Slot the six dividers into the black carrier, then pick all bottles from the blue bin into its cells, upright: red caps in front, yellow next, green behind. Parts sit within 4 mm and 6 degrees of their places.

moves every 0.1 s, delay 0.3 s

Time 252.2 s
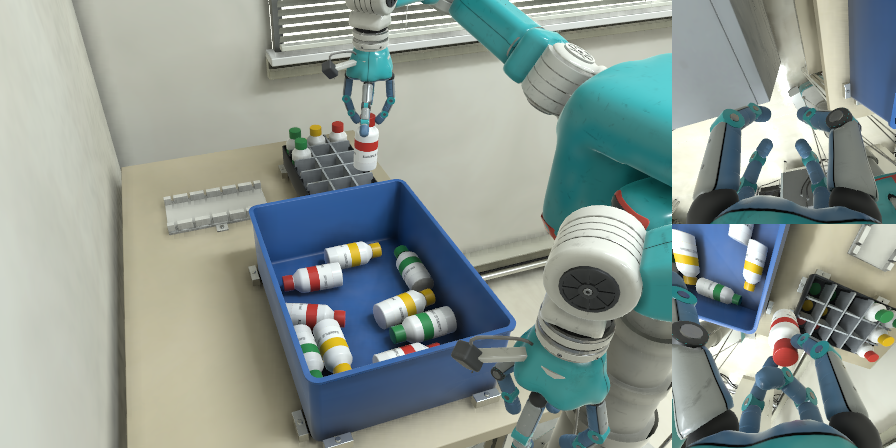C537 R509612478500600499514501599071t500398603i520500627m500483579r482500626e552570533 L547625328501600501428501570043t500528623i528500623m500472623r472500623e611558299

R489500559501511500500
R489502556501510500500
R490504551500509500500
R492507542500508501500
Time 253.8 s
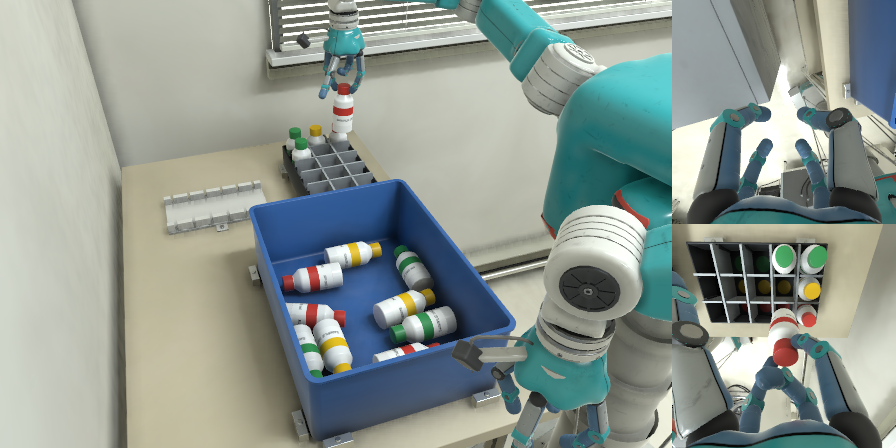C537 R500620529501600500544500590071t500398603i520500627m500483579r482500626e570577542 L547625328501600500428501570043t500528623i528500623m500472623r472500623e611558299

R502516501
R501514500
R501513500
R501511500
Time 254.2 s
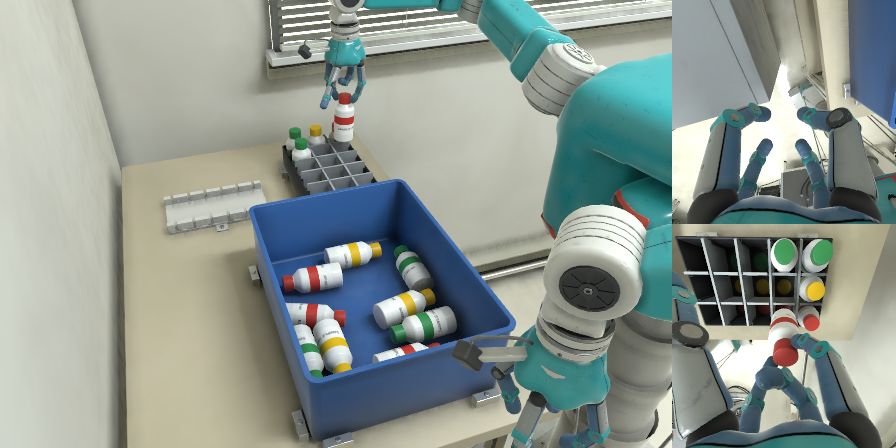C537 R500627529501600500544500590071t500398603i520500627m500483579r482500626e571578542 L547625328501600500428501570043t500528623i528500623m500472623r472500623e611558299

R501509500
R500505500
hold
hold
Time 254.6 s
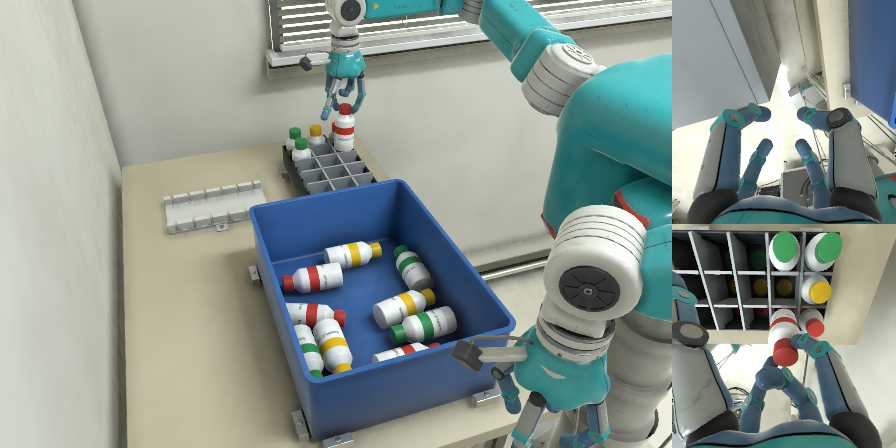C537 R501633529501600500544500590071t500398603i520500627m500483579r482500626e571578542 L547625328501600500428501570043t500528623i528500623m500472623r472500623e611558299

hold
R500508499501500499500
R499519499502500498500
R498526498502500497500e489501497
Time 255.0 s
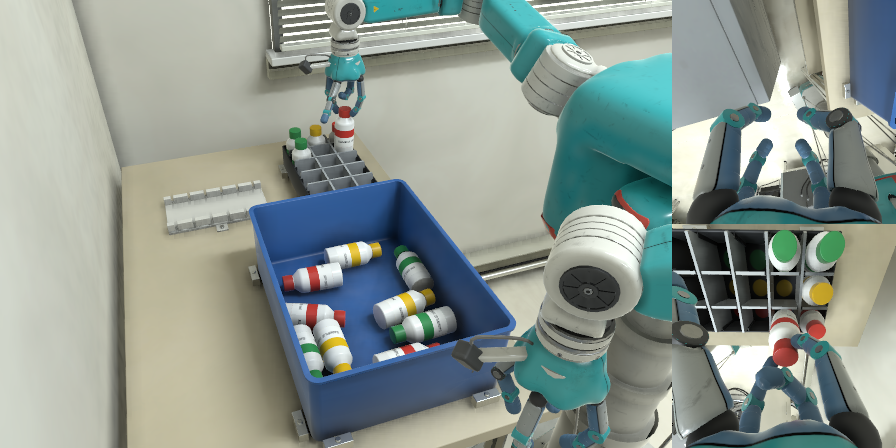C537 R500634529501600500544500590071t500398603i520500627m500483579r482500626e571578542 L547625328501600500428501570043t500528623i528500623m500472623r472500623e611558299

R498527498502500497500
R499523499
R500517500501501500500
R501509500
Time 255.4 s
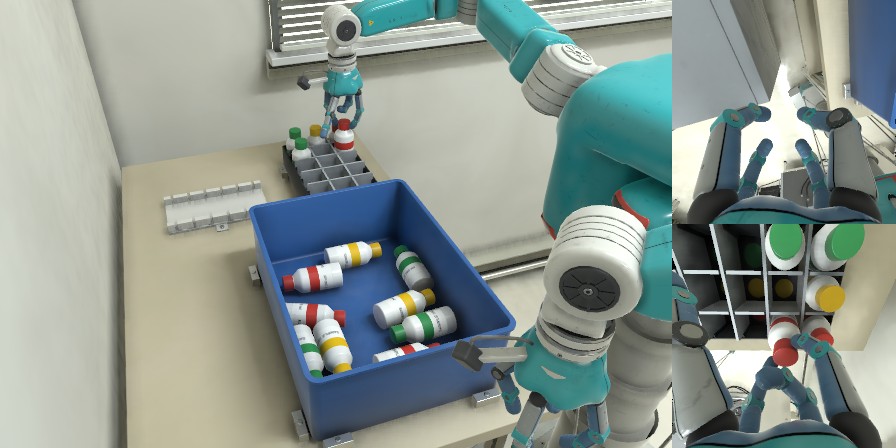C537 R500643528504600503544496590071t500398603i520500627m500483579r482500626e568577542 L547626328501600500428501570043t500528623i528500623m500472623r472500623e611558299

R501502500500500500500
hold
hold
Rt500501501i503500501r494500501
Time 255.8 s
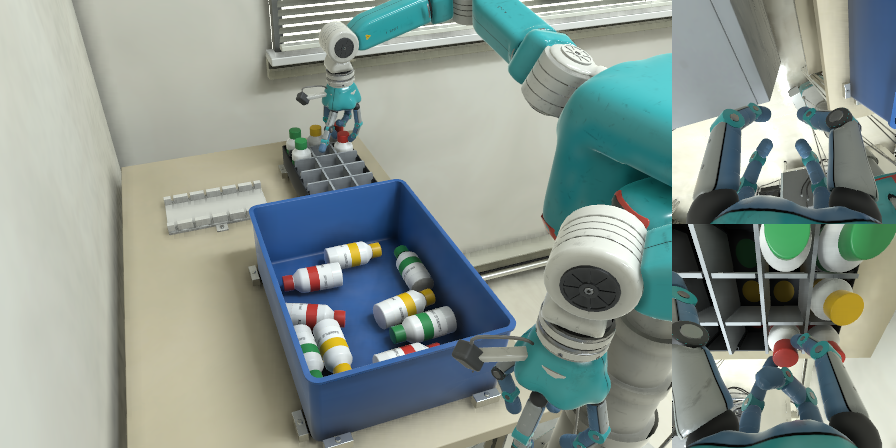C537 R499649528505600504545494589071t500398603i519500627m500483579r482500626e565577540 L547625328501600500428501570043t500528623i528500623m500472623r472500623e611558299

Rt500499499i505500500r495500500
Rr495500500
Ri504500499r497500499
Ri504500499r497500499
Ri504500499r496500499
Ri503500499r497500499
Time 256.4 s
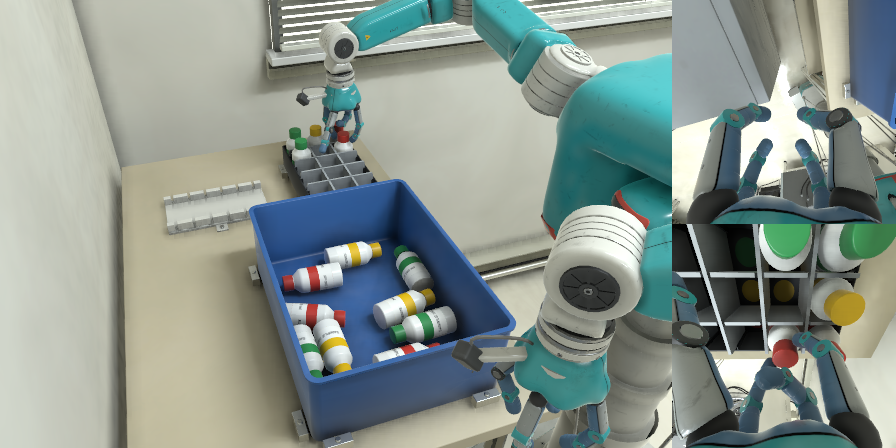C537 R500650528505600504545494589072t500398602i523500627m500483579r478500627e565577540 L547625328501600500428501570043t500528623i528500623m500472623r472500623e611558299

Ri502500499r498500499
Ri500500498r500500498
hold
Ri498500498
hold
R500497500
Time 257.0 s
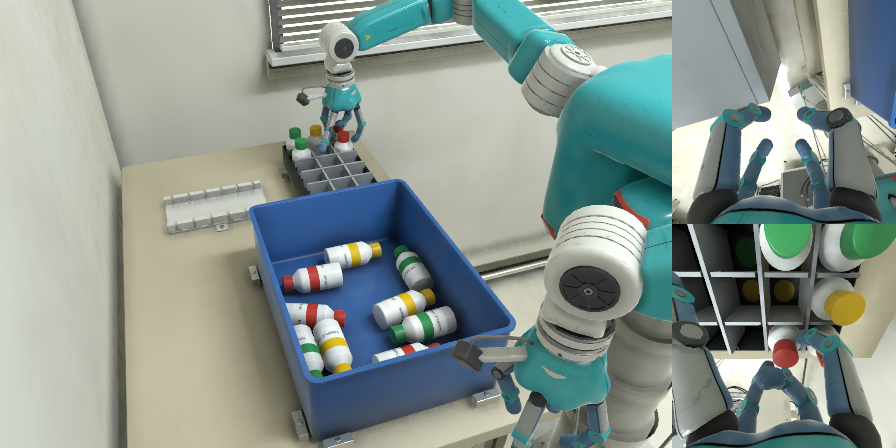C537 R500650528505600504545494589072t500397602i526500625m500483579r475500624e565577540 L547625328501600500428501570043t500528623i528500623m500472623r472500623e611558299

R501487500
R501474500
R501460501
R501449499e505502502
R503447490501502500500
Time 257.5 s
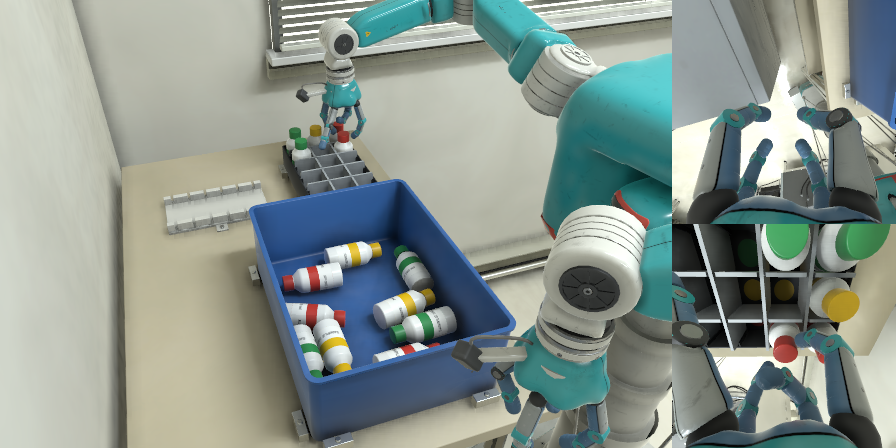C537 R500646528505600504545494589072t500397602i525500623m500483579r475500623e566577541 L547625328501600500428501570043t500528623i528500623m500472623r472500623e611558299

R505453479503505501500
R508471462505509502500
R511489448505513503500
R512498442505514504500
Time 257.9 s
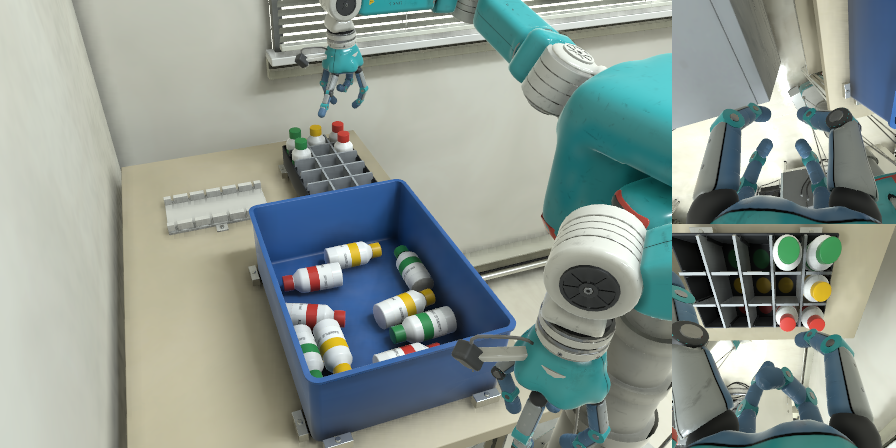C537 R500626525504600505547494588072t500397602i525500623m500483579r475500623e568577541 L547625328501600500428501570043t500528623i528500623m500472623r472500623e611558299

R512500441505514504500
R512500441505515505500
R512499441505515505500
R512499442504515505500
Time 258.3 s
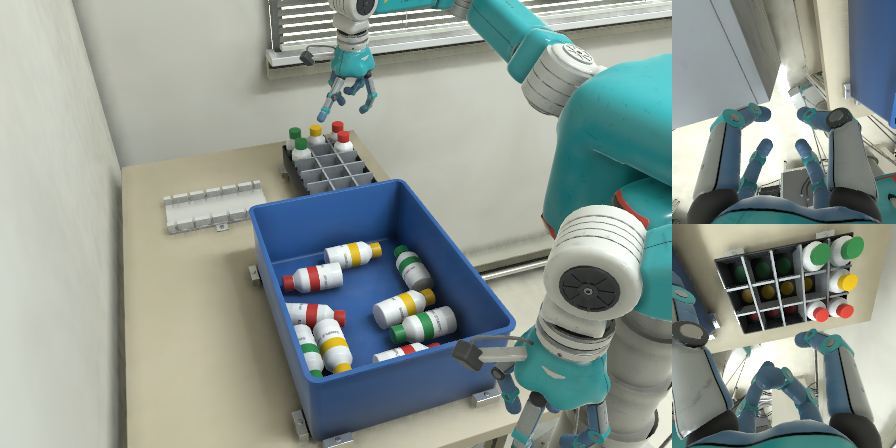C537 R504621503501599512562490578072t500397602i525500623m500483579r475500623e564574539 L547625328501600500428501570043t500528623i528500623m500472623r472500623e611558299

R513499442504514505500
R513499442504514506500e460485461
R512499441504515506500e460482453
R512498441504515507500e463481448
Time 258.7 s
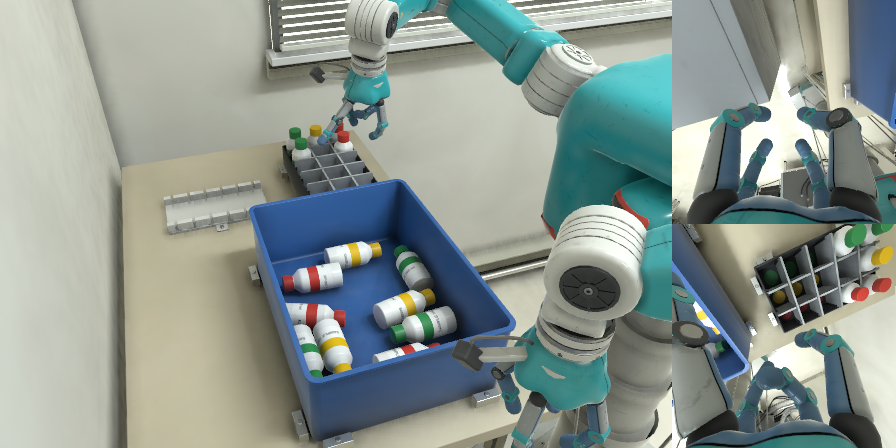C537 R509621477497598520578490562072t500397602i525500623m500483579r475500623e549570531 L547625328501600500428501570043t500528623i528500623m500472623r472500623e611558299

R512500442503514507500
R512505445503513507500
R511514451502512506500
R506530472501507503500
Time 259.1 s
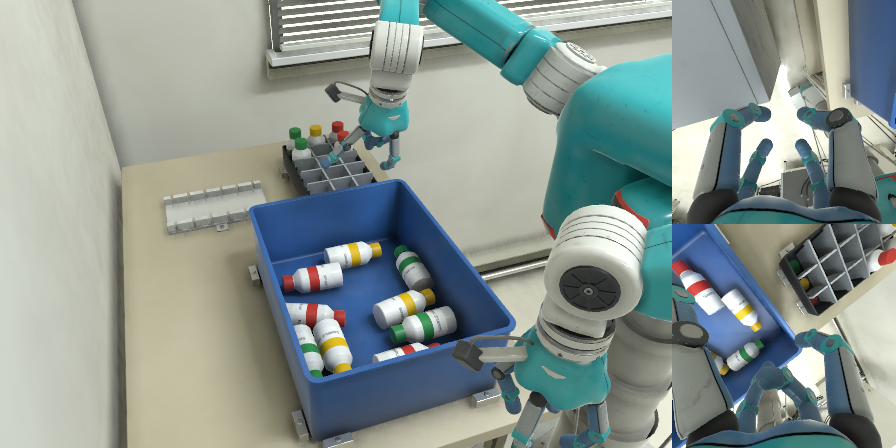C537 R513621452492596528590494544072t500397602i525500623m500483579r475500623e532563511 L547625328501600500428501570043t500528623i528500623m500472623r472500623e611558299

R501543495500503501500
R498546510e493518500
R497542514
R496536513
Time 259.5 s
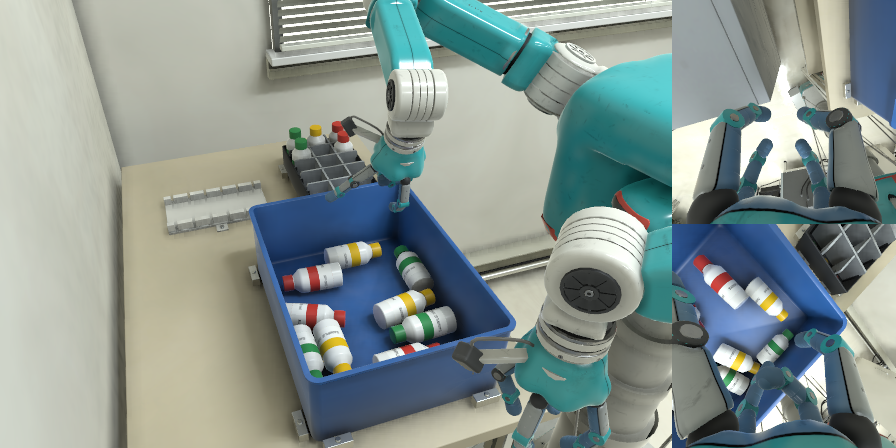C537 R516631435490594533595499531072t500397602i525500623m500483579r475500623e522562489 L547626328501600501428501570043t500528623i528500623m500472623r472500623e611558299

R497531512
R498522509
R499512505
R500504502
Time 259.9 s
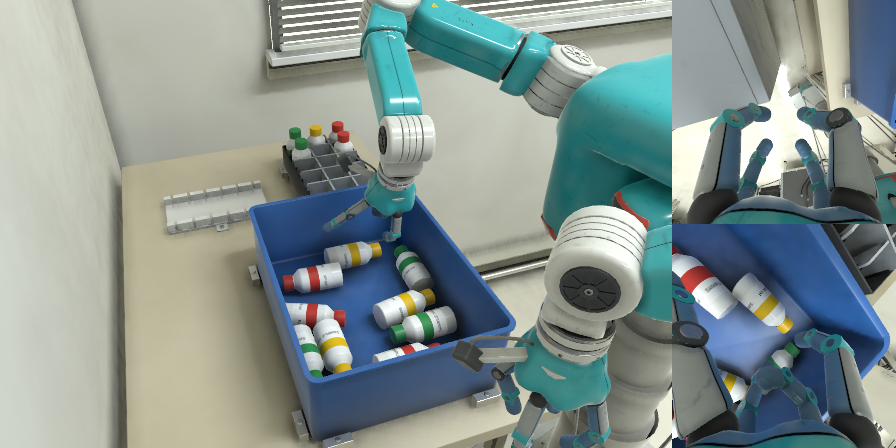C537 R515649441490594533595499531072t500397602i525500623m500483579r475500623e519569490 L547625328501600501428501570043t500528623i528500623m500472623r472500623e611558299

hold
R500499501
hold
hold
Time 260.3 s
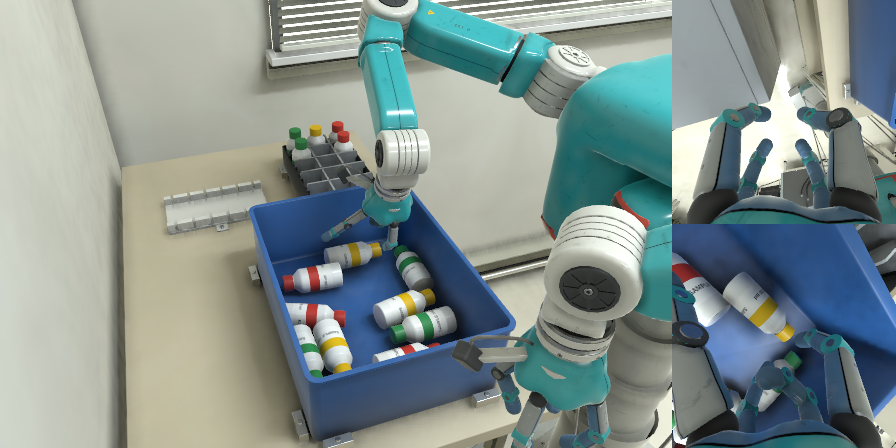C537 R514654442490594532595500531072t500397602i525500623m500483579r475500623e518573491 L547625328501600500428501570043t500528623i528500623m500472623r472500623e611558299

hold
R500508503
R499519506
R498524509
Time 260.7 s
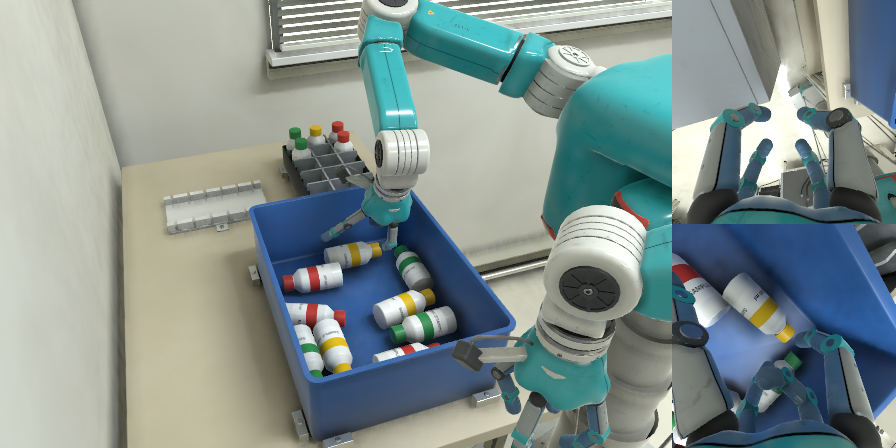C537 R514654443490594532595500531072t500397602i525500623m500483579r475500623e518573491 L547625328501600500428501570043t500528623i528500623m500472623r472500623e611558299

R498524509
R498520507e498507499
R499515505e498505498
R500507503
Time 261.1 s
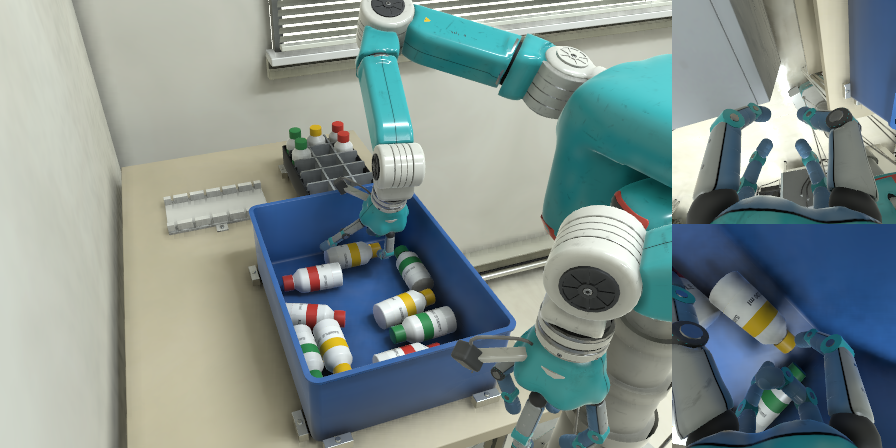C537 R513662445490594532595500531072t500397602i525500623m500483579r475500623e517576492 L547625328501600500428501570043t500528623i528500623m500472623r472500623e611558299

hold
hold
hold
Ri495500501r505500501
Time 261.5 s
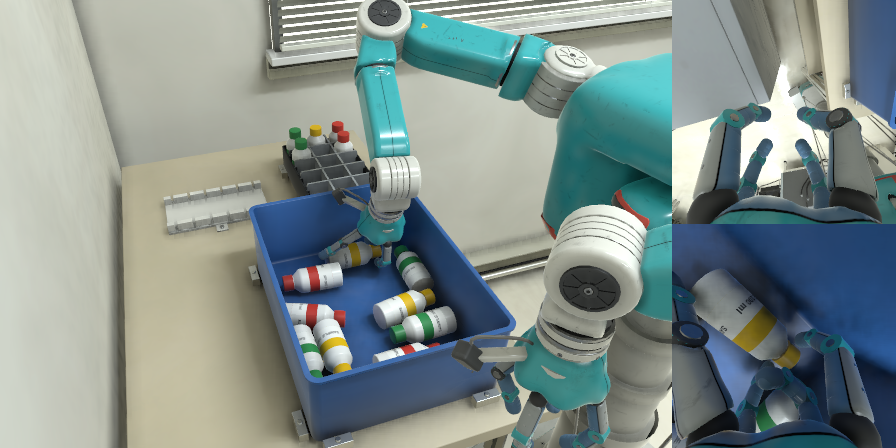C537 R513668447490594532595500531072t500397602i525500623m500483579r475500623e517579491 L547625328501600500428501570043t500528623i528500623m500472623r472500623e611558299

hold
Ri495500501r505500501
Ri495500501r505500501
Ri495500501r505500501
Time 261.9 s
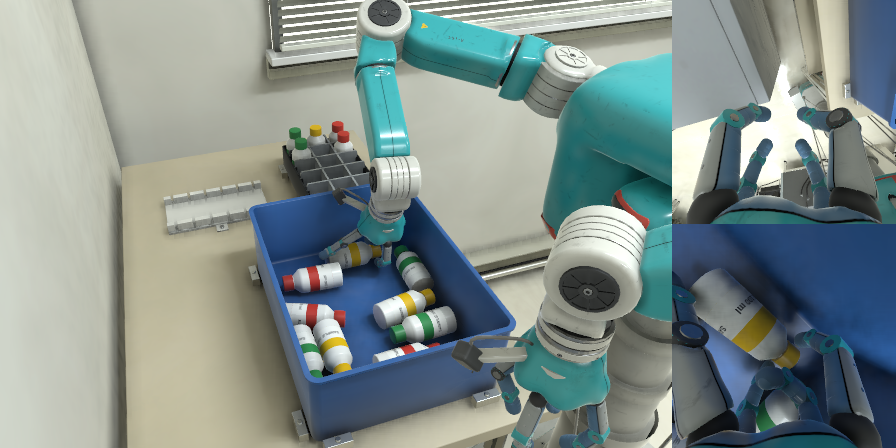C537 R513668447490594532595500531072t500397602i523500624m500483579r476500624e517579491 L547625328501600500428501570043t500528623i528500623m500472623r472500623e611558299

Ri494500500r506500500
Ri494500500r507500499
Ri492500499r509500498
Ri492500498
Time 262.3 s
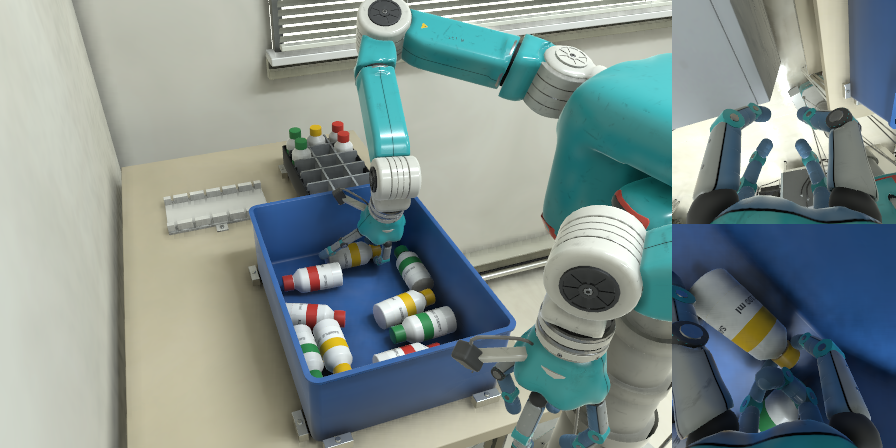C537 R513668447490594532595500531072t500397602i519500626m500483579r481500626e517579491 L547625328501600500428501570043t500528623i528500623m500472623r472500623e611558299

Ri491500497
Rr507500498
hold
R500498500
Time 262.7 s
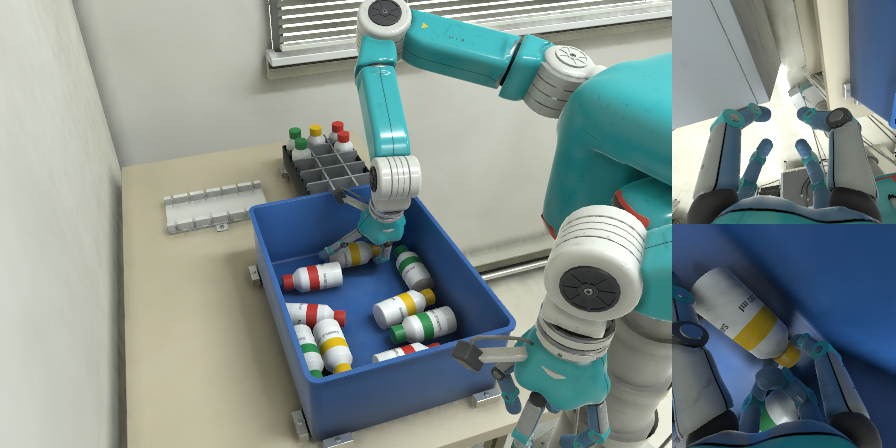C537 R513668447490594532595500531072t500397602i520500627m500483579r483500626e517579491 L547625328501600500428501570043t500528623i528500623m500472623r472500623e611558299

R501491499499499500500
R503483498499498500500
R505476497498496499500
R506473496496495498500
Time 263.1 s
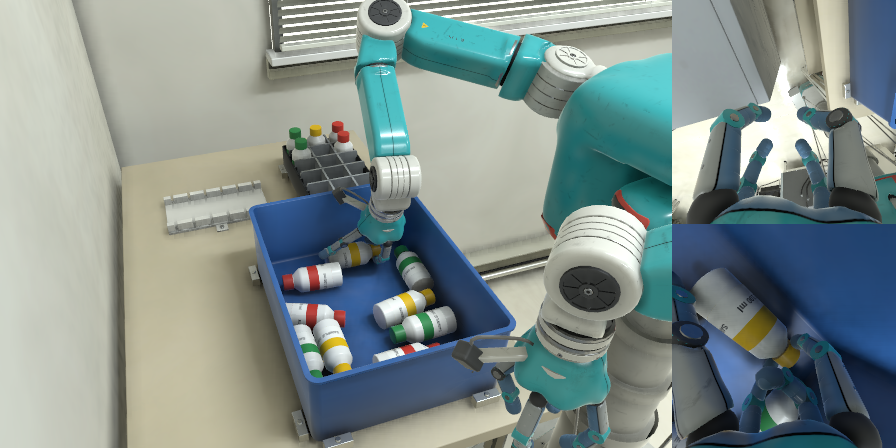C537 R513667447490594532595500531072t500397602i519500627m500483579r482500627e517579491 L547625328501600500428501570043t500528623i528500623m500472623r472500623e611558299

R506474497494495498500
R507476499493494497500
R507480501492493497500
R507485502492493497500
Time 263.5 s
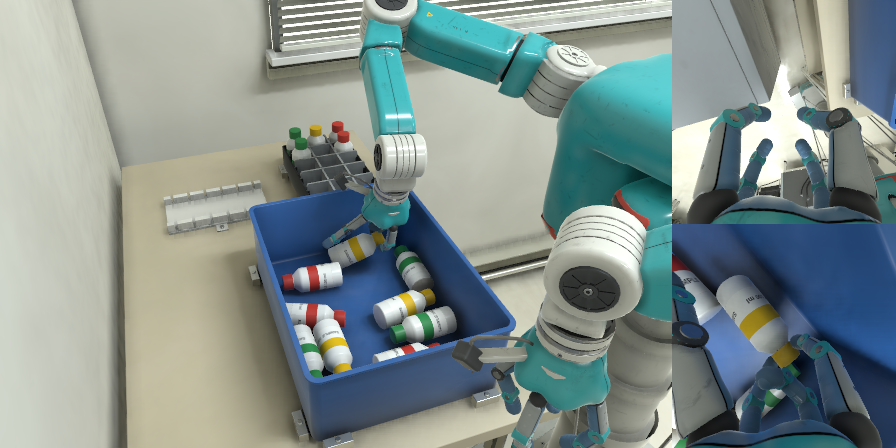C537 R514658445490596527593500537072t500397602i519500627m500483579r482500627e519575495 L547625328501600500428501570043t500528623i528500623m500472623r472500623e611558299

R507489503493495496500
R506490503493496496500
R505489502
R505487502498499499500
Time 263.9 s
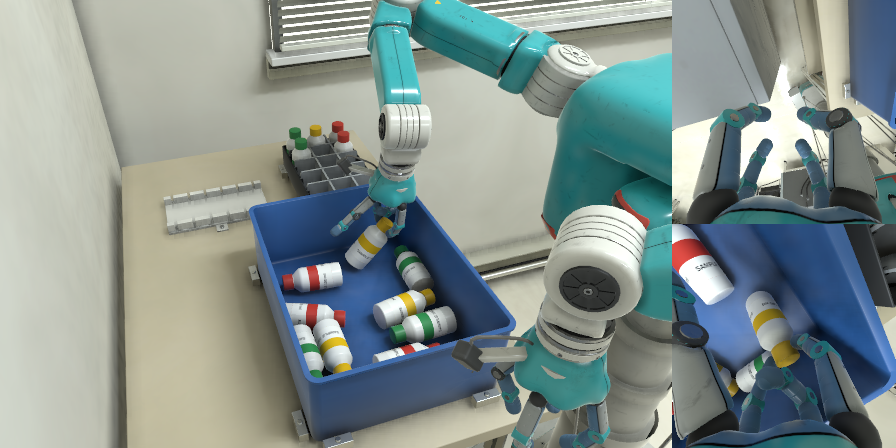C537 R517651445492599515589500545072t500397602i519500627m500483579r482500627e524572504 L547625328501600500428501570043t500528623i528500623m500472623r472500623e611558299

hold
R502496500
hold
hold
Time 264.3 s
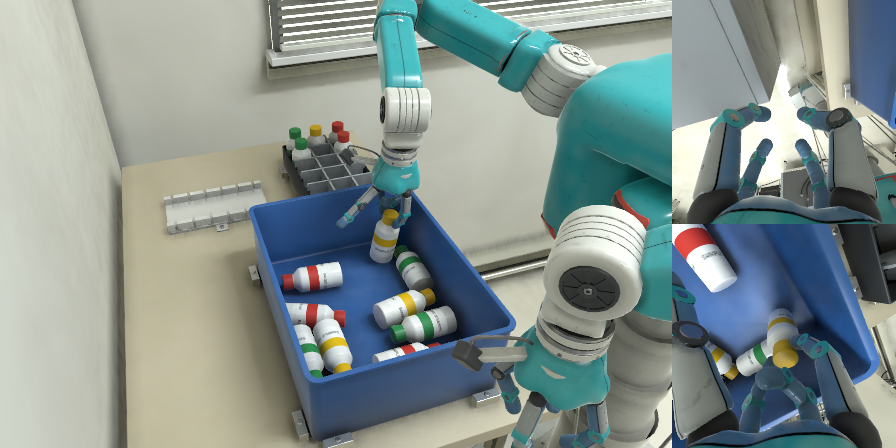C537 R519647446495599509588500548072t500397602i519500627m500483579r482500627e527570509 L547625328501600500428501570043t500528623i528500623m500472623r472500623e611558299

hold
R500495501
R500490501
R501482500
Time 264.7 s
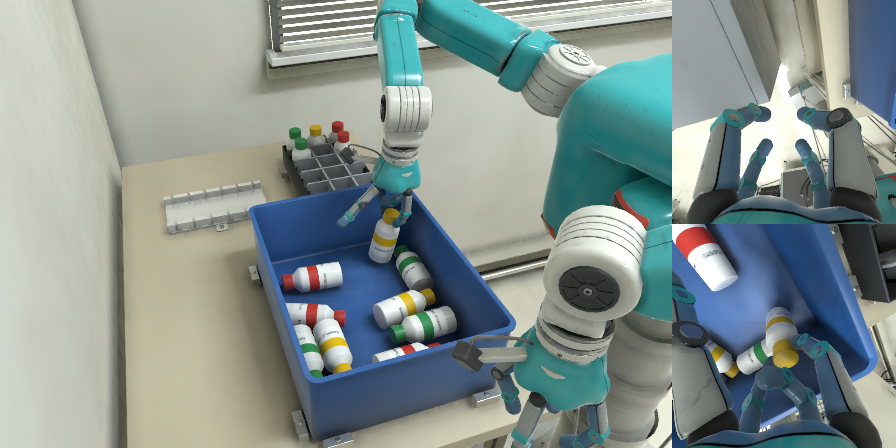C537 R519646446495599509588500548072t500397602i519500627m500483579r482500627e528570509 L547625328501600500428501570043t500528623i528500623m500472623r472500623e611558299

R501474500500499500500
R500464501500498500500
R500456503500497500500
R498452507499495499500e515487511
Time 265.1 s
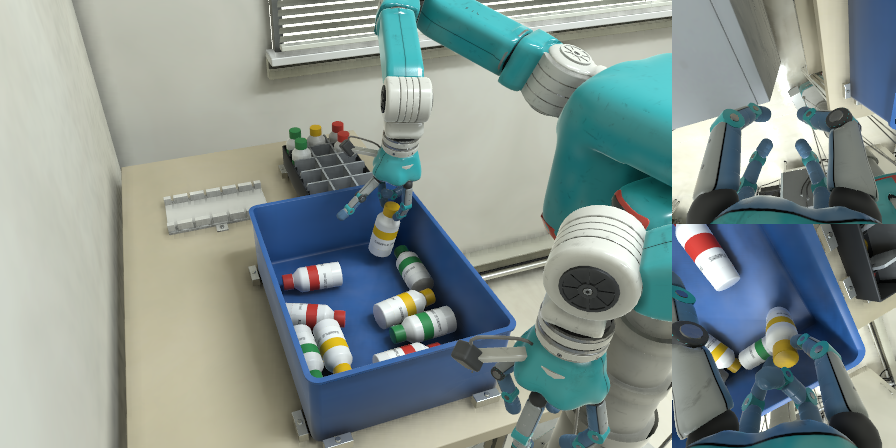C537 R519641446495599509588500548072t500397602i519500627m500483579r482500627e529569510 L547625328501600500428501570043t500528623i528500623m500472623r472500623e611558299

R496453514499492498500
R491460525499490498500
R486470535499489499500
R482481545499489499500
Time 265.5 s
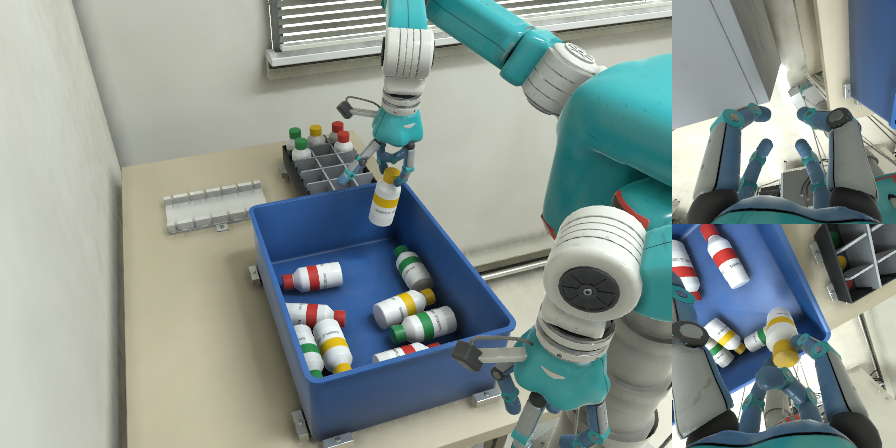C537 R518623448496600508584499554072t500397602i519500627m500483579r482500627e533564514 L547626328501600500428501570043t500528623i528500623m500472623r472500623e611558299

R480490552500490498500
R478496556500490499500
R477499557499489499500
R477500557499489499500
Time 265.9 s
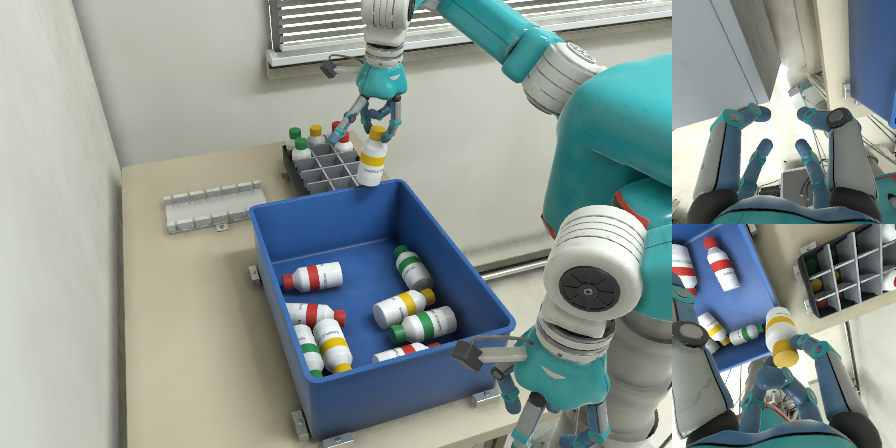C537 R512612464497600505575499566072t500397602i519500627m500483579r482500627e543566525 L547625328501600501428501570043t500528623i528500623m500472623r472500623e611558299

R478500556499490499500
R477500556499490499500
R477501556499489499500e510507507
R479503554499490500500
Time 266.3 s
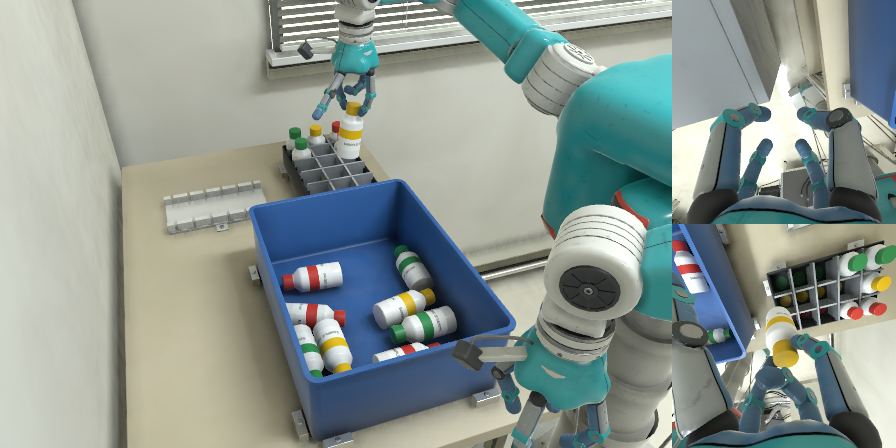C537 R502612489499600503564498577072t500397602i519500627m500483579r482500627e555571534 L547625328501600500428501570043t500528623i528500623m500472623r472500623e611558299

R481504549499491500500
R484507540500493500500
R488510530500494500500
R492510519500496500500
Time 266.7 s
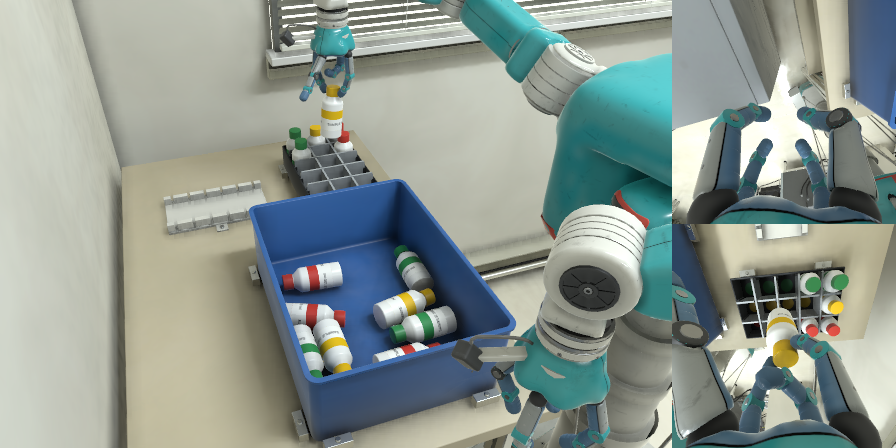C537 R493614512500600501552499585072t500397602i519500627m500483579r482500627e559574537 L547625328501600500428501570043t500528623i528500623m500472623r472500623e611558299

R496509511500498500500
R499506505
R500503501
hold
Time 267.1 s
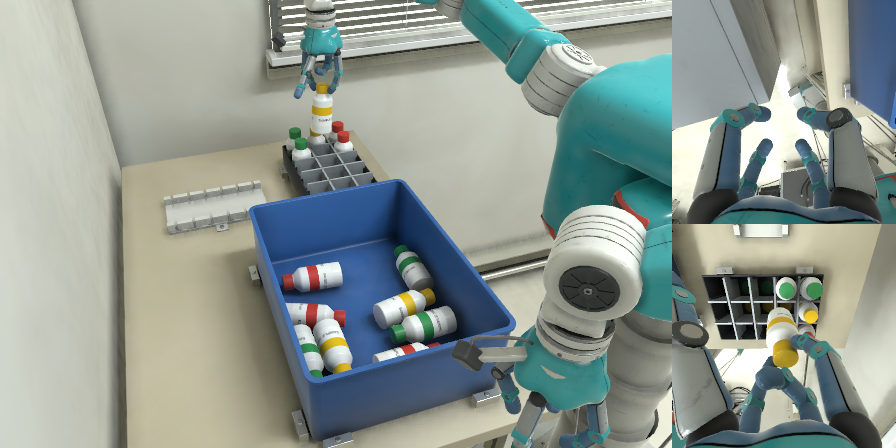C537 R488619524501600500546500589072t500397602i519500627m500483579r482500627e559573537 L547625328501600500428501570043t500528623i528500623m500472623r472500623e611558299

hold
hold
R502505502
R502511505
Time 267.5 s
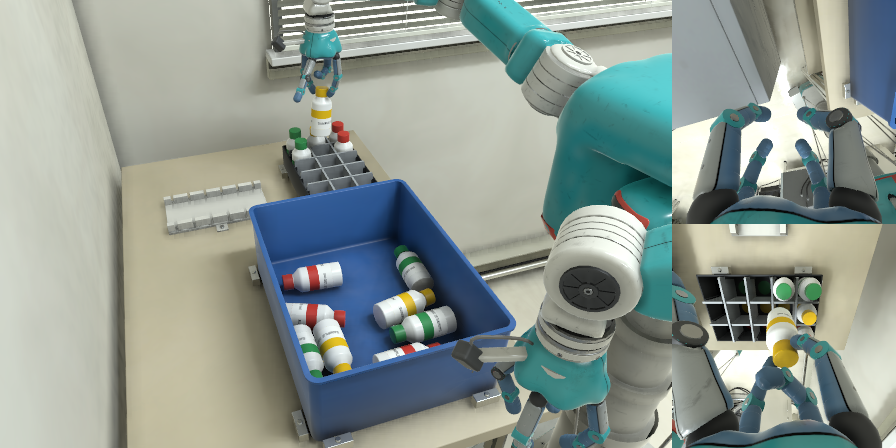C537 R488620525501600500545499589072t500397602i519500627m500483579r482500627e559573537 L547625328501600500428501570043t500528623i528500623m500472623r472500623e611558299

R502515506
R502515505
R502514503
R502512502
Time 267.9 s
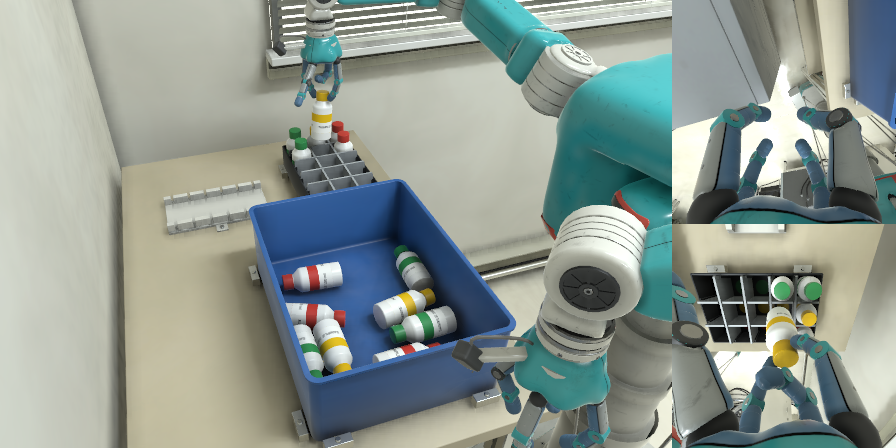C537 R488624526501600500545499589072t500397602i519500627m500483579r482500627e559574537 L547625328501600500428501570043t500528623i528500623m500472623r472500623e611558299

R501511501
R501510500
R501509500
R501507500
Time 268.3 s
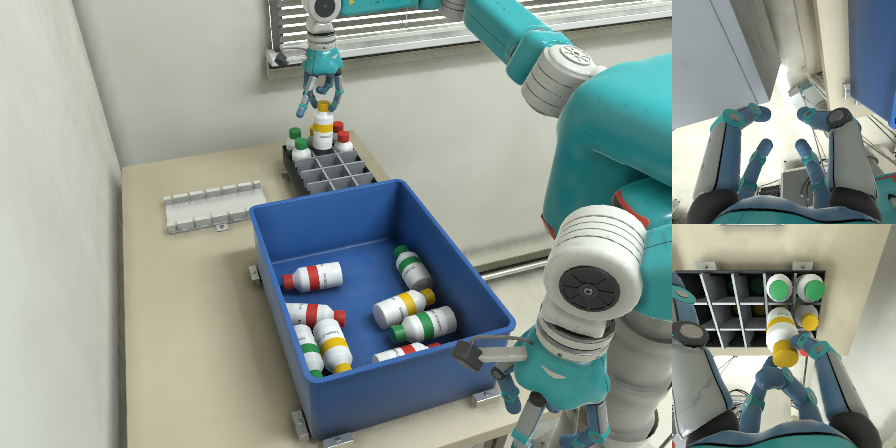C537 R489631527501600500545499589072t500397602i519500627m500483579r482500627e560574538 L547625328501600500428501570043t500528623i528500623m500472623r472500623e611558299

R501503500
R500500500
hold
hold
